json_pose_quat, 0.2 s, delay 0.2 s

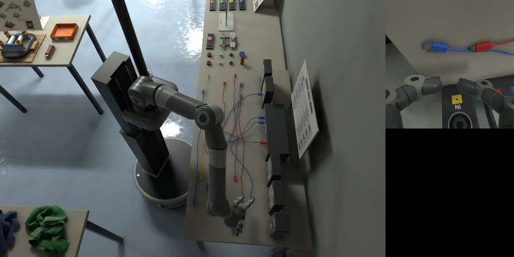R 721 -274 75, 44 14 -88, -14 99 9, 21, tips 0 -23 158, 30 123 158, 0 21 160, -30 122 159. Base. Camera 731 -588 1507, -30 42 -86, 89 45 -8
{"arm": {"position": [0.721, -0.274, 0.075], "rotation": [0.233, -0.055, 0.969, 0.060], "gripper": 0.021, "thumb": [0.000, -0.023, 0.158], "index": [0.030, 0.123, 0.158], "middle": [0.000, 0.021, 0.160], "ring": [-0.030, 0.122, 0.159]}, "base": [0.000, 0.000, 0.000]}

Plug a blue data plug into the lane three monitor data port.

{"arm": {"position": [0.719, -0.271, 0.072], "rotation": [0.237, 0.091, 0.967, 0.027], "index": [0.030, 0.125, 0.157], "ring": [-0.030, 0.125, 0.157]}}
